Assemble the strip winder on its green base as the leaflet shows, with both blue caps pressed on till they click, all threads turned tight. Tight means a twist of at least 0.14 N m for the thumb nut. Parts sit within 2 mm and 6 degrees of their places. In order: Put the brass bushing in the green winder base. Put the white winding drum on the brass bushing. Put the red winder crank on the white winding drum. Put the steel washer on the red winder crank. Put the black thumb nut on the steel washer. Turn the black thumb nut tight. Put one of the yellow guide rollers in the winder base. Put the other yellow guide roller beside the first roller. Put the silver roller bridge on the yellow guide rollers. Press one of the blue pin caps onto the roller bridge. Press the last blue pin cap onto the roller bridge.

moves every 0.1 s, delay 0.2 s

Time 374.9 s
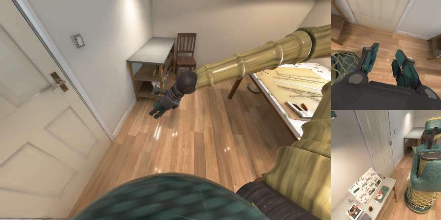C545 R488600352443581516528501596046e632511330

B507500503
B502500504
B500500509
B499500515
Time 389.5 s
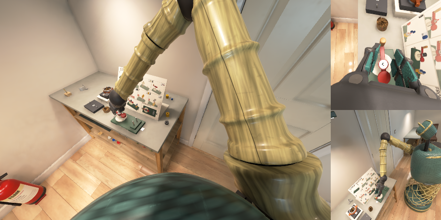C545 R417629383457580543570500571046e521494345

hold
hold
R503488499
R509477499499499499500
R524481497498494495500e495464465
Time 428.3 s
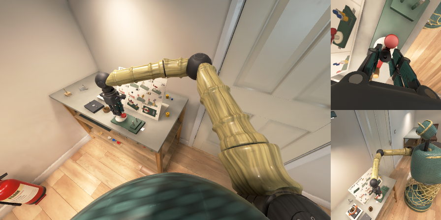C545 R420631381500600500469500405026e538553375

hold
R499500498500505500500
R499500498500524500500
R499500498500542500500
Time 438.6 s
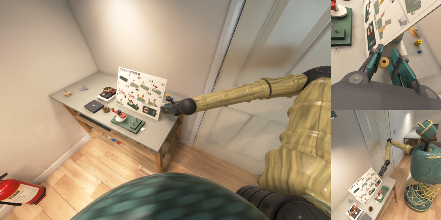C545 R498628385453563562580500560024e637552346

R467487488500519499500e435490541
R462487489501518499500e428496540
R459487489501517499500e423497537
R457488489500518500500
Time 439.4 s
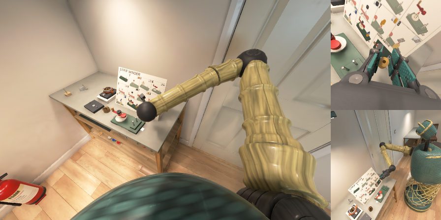C545 R469617375492563577599500510024e577547373

R475498494500518500500e439477498
R480500495500518500500e445479495
R484504496500518500500e451483494
R487507497500518500500e454485492
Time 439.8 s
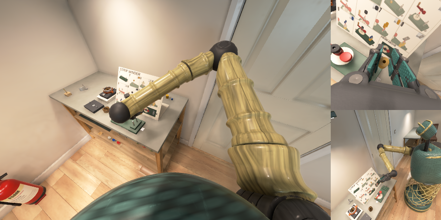C545 R457615372513563577599500483024e550538373

R489510497500517500500e460488492
R492514498500512500500e467488491
R496516499500506500500e476488492
R499512499e488492495
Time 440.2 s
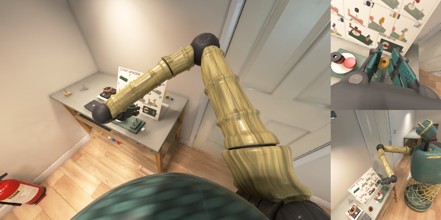C545 R451619371532563571591500458024e533532369

hold
hold
hold
R500500500
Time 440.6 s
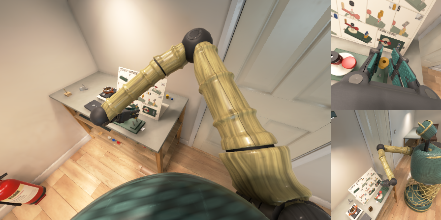C545 R451623371535563570590500455024e530530367

hold
hold
R501500500
hold
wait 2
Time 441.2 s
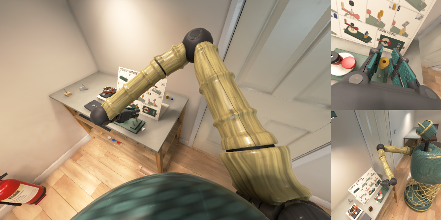C545 R451623371534563570590500456024e530530367

R500501501e497496498
R500503501e493491495
R500504501e493489494
R500504500e492491494
R500504500
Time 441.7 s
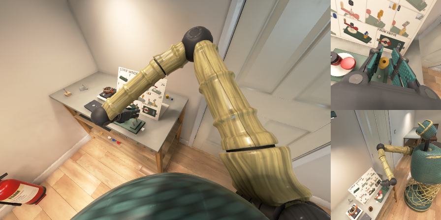C545 R451625371535563570590500456024e528527366

R500504500
R500503500
R500501500
hold
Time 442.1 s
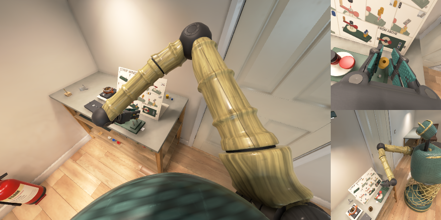C545 R451626371534563570590500456024e527526365

hold
R500507500
R500515500
R500519500
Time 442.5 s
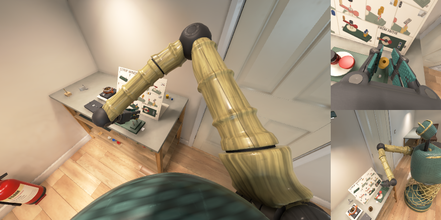C545 R451628371534563570590500456024e526527366

R500518500
R500515500
R500510500
R500505500
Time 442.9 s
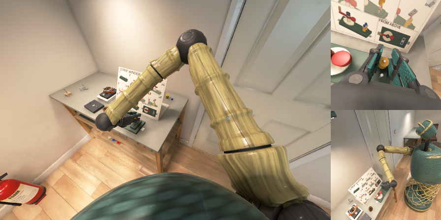C545 R451635371535563570590500455024e524531367

hold
hold
R500502500500500500517
hold
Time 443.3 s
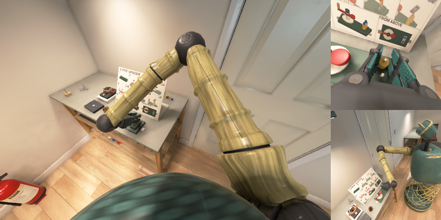C545 R451636371534563570590500456024e523533367

hold
hold
hold
hold
hold
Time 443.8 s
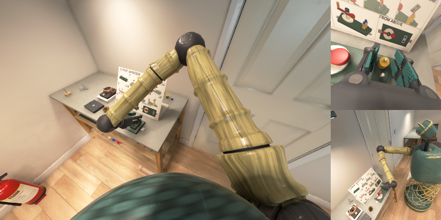C545 R451637371534563570590501456042e523533367

R500485500
R503471500
R518466502499495500500
R534470504497490499500
R547478507496488499500
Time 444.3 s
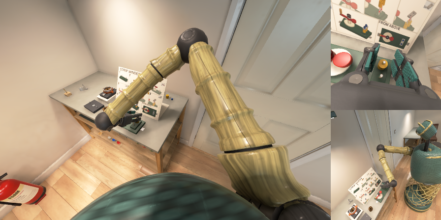C545 R452629371534563570590500457042e530526366

R552487508496486500500
R552492510496485500500
R552494511496485499500
R551496513496484499500
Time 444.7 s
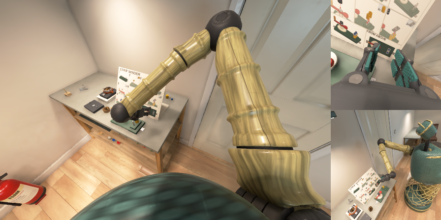C545 R473620375519566572597498476042e561516364

R549497516496484499500e580491476
R548499521496484500500e574486468
R546500525496484500500e576494465
R544501530496484499500
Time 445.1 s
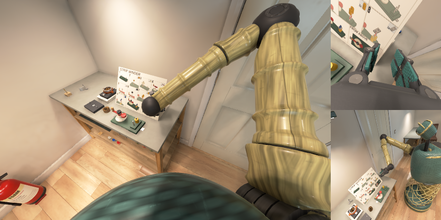C545 R494619382503570571600496500042e596512354

R541503535495483499500
R533505540495483500500
R525507544496483500500
R513509549496484499500
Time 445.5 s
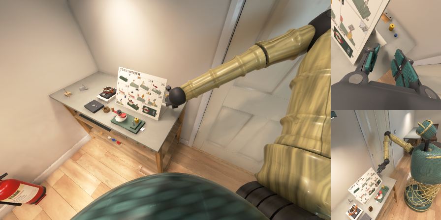C545 R513620396486574565597496526042e625516341

R502510552496485499500
R491511553497486500500
R483511551498488500500
R478511548498490500500
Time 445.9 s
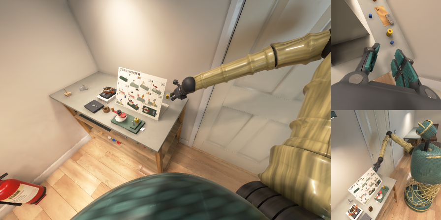C545 R517624418472578556588497548042e623516341

R473510547498491500500
R472513545498491499500e457507528
R473515542498492499500e470524528
R481519529498495500500e482527522
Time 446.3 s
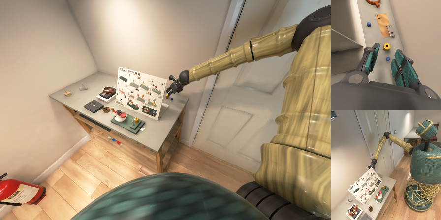C545 R507629439464580548579499561042e605516353

R490520515499497501500e488519514
R494512504e493509507
Re496503503
R498501499
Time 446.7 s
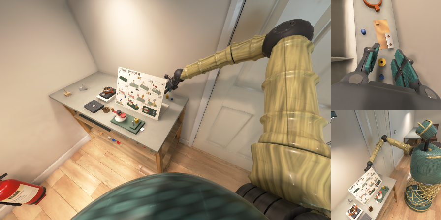C545 R501636450460581543574500567042e599525359

hold
hold
R499499499
hold
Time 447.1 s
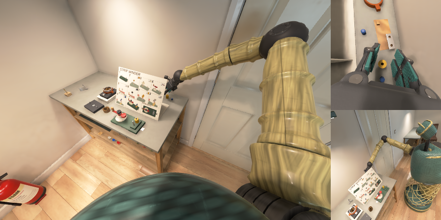C545 R501637450460581544574500567042e599525359

R499498498
R499499499
hold
hold
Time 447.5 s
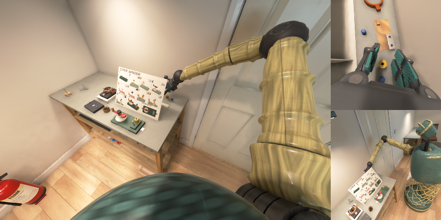C545 R500637450460581544574500567042e599524359

R501509499
R503518498500500499500
R502520498
R500514499
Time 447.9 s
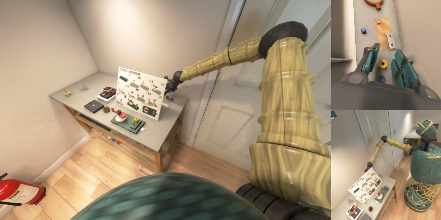C545 R501641450461581544574500567042e598525360

R500507499
R500502499
hold
hold
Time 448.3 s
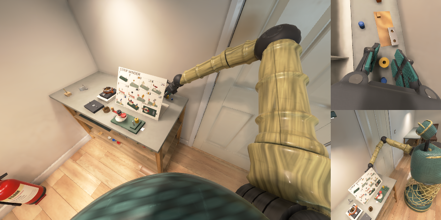C545 R501645449461581544574500567042e596526361

hold
hold
R500500501
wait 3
R500500500501500500471
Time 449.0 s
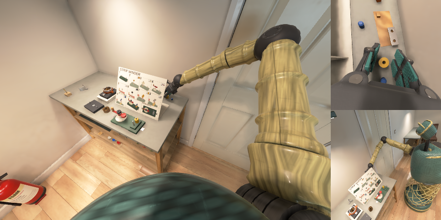C545 R501645450461581544574500567042e597527361

hold
hold
hold
hold
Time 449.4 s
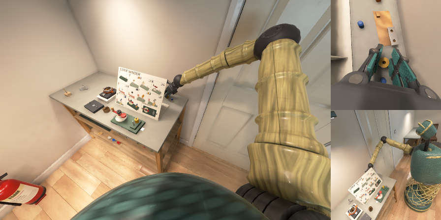C545 R501645450461581544574499567024e596526361

hold
R501487495500501500500
R505476489500503500500
R513471475500507500500
R520475462500510500500e523472476
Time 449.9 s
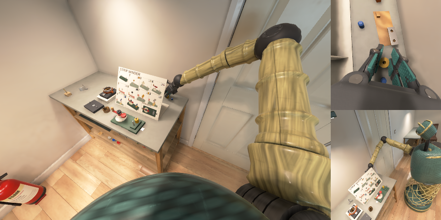C545 R502642448461580545575499566023e598522358

R523479456500512500500e535483474
R525482455499512500500e538491474
R522483453499513500500
R516483451499514499500
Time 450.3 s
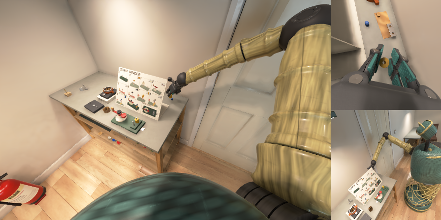C545 R511631432468580551584500554023e612514348

R507483450500516499500
R499484449500517499500
R489486451499517499500
R478487453499517499500
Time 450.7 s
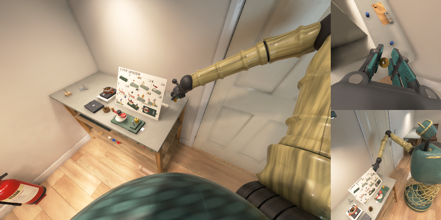C545 R517624411480580556594500534023e621511340

R468489458500516499500
R461492463500515499500
R456494468500515500500
R454496471500514500500
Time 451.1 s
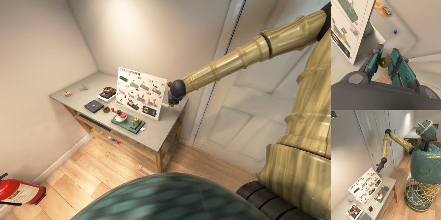C545 R507618392494580559599500511023e605503344

R452497473500513500500
R451497474500513500500
R451498475500513500500
R451499478500513500500
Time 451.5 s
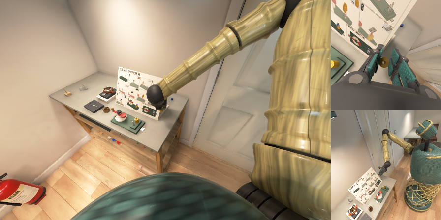C545 R490617380505580560600500492023e582498350

R450501481500513500500
R449504483500514500500
R449508487500513500500
R452512491500511500500
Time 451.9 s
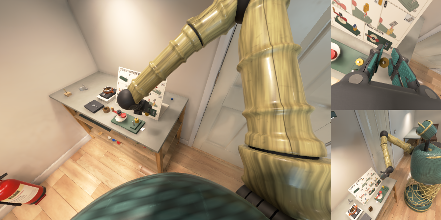C545 R468616370517580557596500472023e552497352

R468517495500507501500
R485518498500504501500
R497512500
R500504500
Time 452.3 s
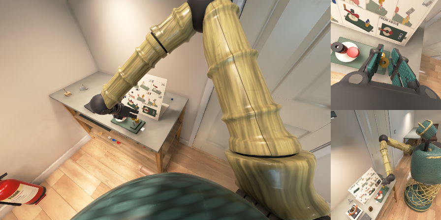C545 R449623365527581553590499455023e526504353

hold
hold
R499501499
R499503499
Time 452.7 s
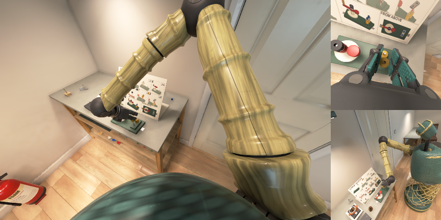C545 R448625365527581553589500455023e525505354

R499504499
R499505499
hold
hold
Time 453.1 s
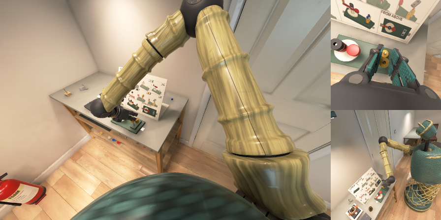C545 R448626365527581553589500455023e525505354

hold
R500507500
R500515500
R500519500
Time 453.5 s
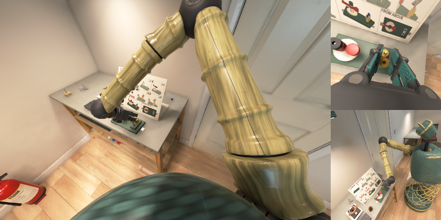C545 R448627365527581553589500455023e524506355

R500519500
R500515500
R500510500
R500505500
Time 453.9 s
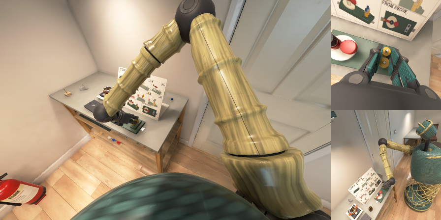C545 R448635365527581553589500455023e520511356

hold
hold
hold
R500500500501500500513
hold
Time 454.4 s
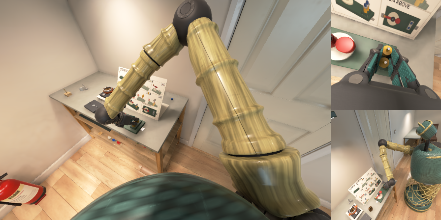C545 R448637365527581553589500455023e520512357

hold
hold
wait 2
R501487502500499500500
R503474506500497499500
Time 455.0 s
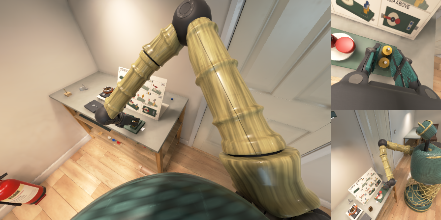C545 R448637365527580553589500455037e520512356

R509466515500492499500
R515464525499487499500
R518464532499484499500
R520465534500483498500
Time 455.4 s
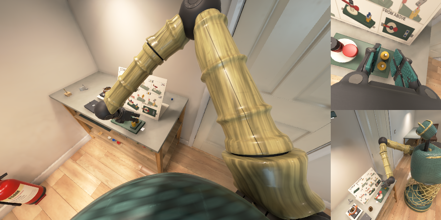C545 R450626370523580555593499463037e532503354

R519465534501483498500
R518466535500484498500
R519467536500485499500
R519468536500486499500
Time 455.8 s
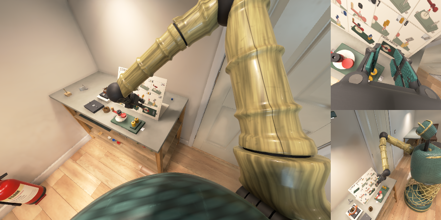C545 R458610385510580560599496488037e554496352

R518468536500487499500
R517467537500488499500
R516468537501490499500
R516468538501491499500
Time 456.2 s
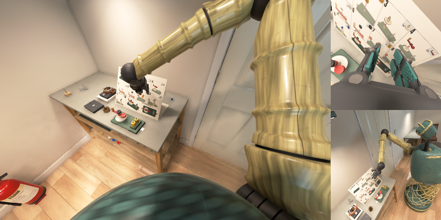C545 R466596401499580560599495508037e574494349

R515469538500493499500
R516471540500494499500
R516479543500492500500
R516488545500489500500
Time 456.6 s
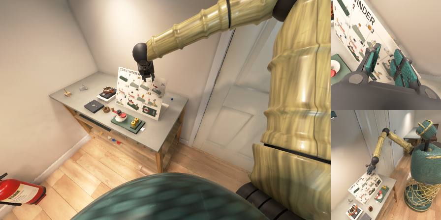C545 R473582418493580560598493521037e585495347

R515504545501486499500
R514518543501484498500
R511531537501483498500
R509539532501483499500
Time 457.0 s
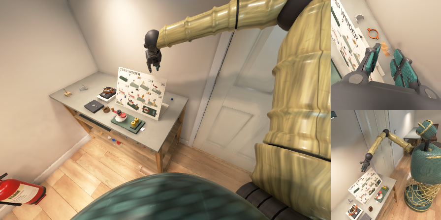C545 R480580437483580558592491538037e593505351

R507544527501483499500
R506546524500483499500
R504548521500483499500
R504549519501484499500
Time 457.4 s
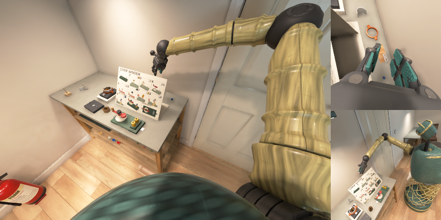C545 R484596451471580553579489560037e597520358

R504550518501484499500
R503550517500484499500
R503549516500485499500
R503546515500487499500
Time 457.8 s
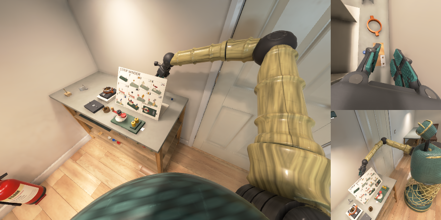C545 R486617461461581545562487577037e598538365

R502538509500491500500
R500527503501496500500
R499513500501499500500
hold
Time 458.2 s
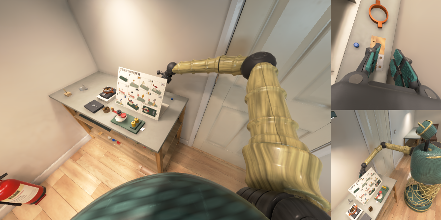C545 R488635466456581538548486586037e598552368

hold
hold
R500511500
R500521499
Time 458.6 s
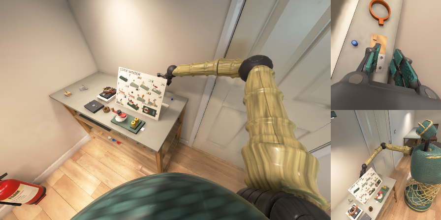C545 R487637466455581538548486587037e598553368

R501524499
R501518500
R500509500
hold
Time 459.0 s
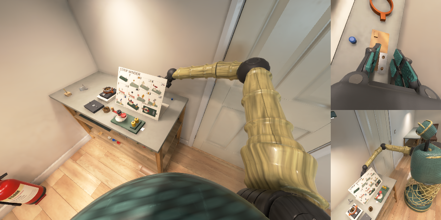C545 R488645466456581538548486587037e597557369

hold
R499500499499500500474
hold
hold
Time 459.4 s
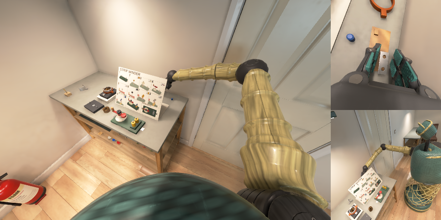C545 R488647467455581538548486587037e597557370

R500500500
hold
hold
hold
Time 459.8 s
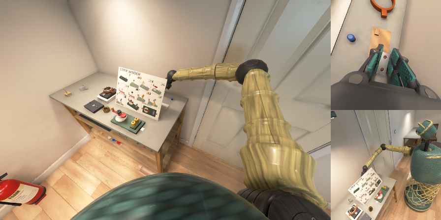C545 R488647466455581537548486587023e597557370

hold
R503488496501502500500
R508477490501504500500
R519473478500509500500
R529478467499515499500e527464481
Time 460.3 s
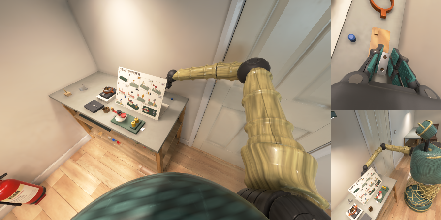C545 R489642464456581540551486585023e599553368

R533481462500518499500
R534484460500518499500
R534485459499518500500
R533486458499518500500
